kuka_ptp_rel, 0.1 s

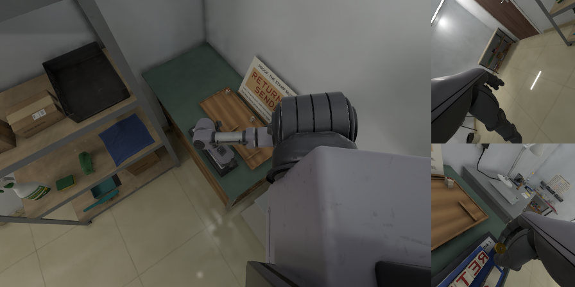R joints -19 25 95 47 -108 -144, 156 -376 860, -3 4 -100, -84 54 4, 25, tips 15 26 125, 22 66 126, 5 66 126, -11 40 66, -27 38 60. L joints -34 4 123 146 57 -149, 276 280 933, -1 34 -94, -92 -37 -13, 96, tips 15 12 123, 26 -105 124, 5 -106 125, -16 -106 122, -40 -102 103. Torso joints 661. Base. Head -83 66. Camera 167 -59 1751, 5 -40 -91, -99 -12 0

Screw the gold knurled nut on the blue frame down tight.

R: PTP_REL {A1 -0.25, A2 0.58, A3 0.13, A4 1.36, A5 0.69, A6 1.35}
R: GRIP(21.3)
R: SET_thumb({thumb_x 0.1, thumb_y -1.0, thumb_z 0.1})
R: SET_index({index_x -0.2, index_y -2.4, index_z 0.0})
R: SET_middle({middle_x 0.0, middle_y -2.5, middle_z 0.0})
